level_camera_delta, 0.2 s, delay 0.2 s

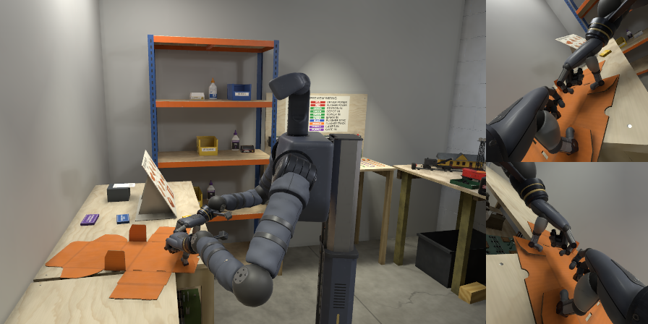R -222 582 1271, -35 87 -34, -61 -49 -62, 28, tips 16 17 106, 16 77 107, 7 43 74, -10 41 66, -21 39 60. L -224 582 1193, -31 87 38, 55 49 -67, 28, tips 16 -17 106, 16 -76 108, 6 -43 75, -10 -40 67, -21 -40 59. Base. Camera 607, 0 20 98, 100 -1 0

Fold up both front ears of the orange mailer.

R496500504500500499501t500498500m500500500r500500500l500500500 L494500495500500500501t497501500i500500500m500500500r500500500l500500500 B500500500
